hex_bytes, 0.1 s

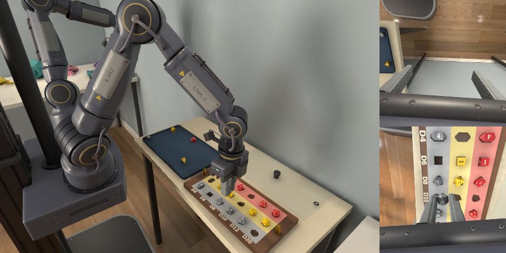R 101 499 501, 0 100 0, 72 1 69, 21. L -313 324 1129, 0 100 0, -53 0 85, 110. Base. Camera 1363, -1 49 87, 100 2 0

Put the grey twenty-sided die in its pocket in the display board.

6CA7CD80C8077FC88DFFF800800800800800800000800800800
